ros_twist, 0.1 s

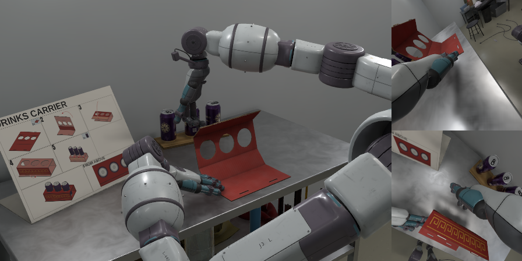R 810 208 972, -69 -8 -72, 71 8 -70, 0, tips 83 118 98, 34 100 129, 7 105 137. L 651 372 774, 2 -6 -100, -20 98 -7, 38, tips 73 -128 92, 38 -179 117, 6 -195 119. Base. Camera -442 970 1530, 80 -46 -37, -51 -86 -2

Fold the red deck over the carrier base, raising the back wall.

right_twist: {linear: {x: 0.000, y: 0.000, z: 0.000}, angular: {x: 0.00, y: 0.00, z: 0.00}}
right_gripper: {position: 0.000}
right_thumb: {thumb_x: 0.000, thumb_y: 0.000, thumb_z: 0.000}
right_index: {index_x: 0.000, index_y: 0.000, index_z: 0.000}
right_middle: {middle_x: 0.000, middle_y: 0.000, middle_z: 0.000}
left_twist: {linear: {x: 0.002, y: 0.001, z: -0.008}, angular: {x: 0.00, y: 0.00, z: 0.00}}
left_gripper: {position: 0.025}
left_thumb: {thumb_x: 0.000, thumb_y: 0.000, thumb_z: 0.000}
left_index: {index_x: 0.000, index_y: 0.000, index_z: 0.000}
left_middle: {middle_x: -0.002, middle_y: 0.003, middle_z: 0.012}
cmd_vel: {linear: {x: 0.000, y: 0.000}, angular: {z: 0.00}}
